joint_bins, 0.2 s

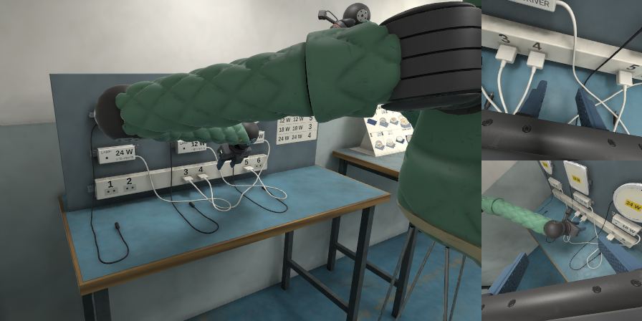R joints 55 34 -25 121 -98 90 11, 704 -102 524, 29 70 -66, 85 -50 -16, 110. L joints 76 39 -97 103 -148 64 81, 869 118 128, 67 -1 -75, -1 -100 1, 47. Torso joints 798. Camera -200 709 527, 81 -50 -30, -52 -86 3

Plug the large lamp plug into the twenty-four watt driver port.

128 128 128 128 128 128 128 255 129 118 127 135 126 138 135 97 129
